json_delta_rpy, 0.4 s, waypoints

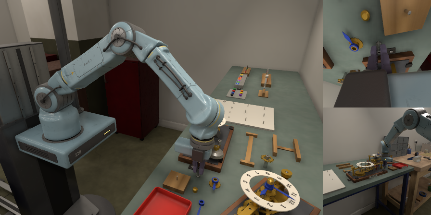R 674 -28 31, 1 -1 -100, -100 1 -1, 7. Base. Camera 781 -530 461, -39 83 -41, 91 42 0

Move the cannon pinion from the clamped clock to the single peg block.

{"arm": {"position": {"x": 0.1, "y": 0.0, "z": 0.0}, "grip": 0.31}, "base": {"forward": 0.1, "left": 0.0, "turn_left": 0.0}}
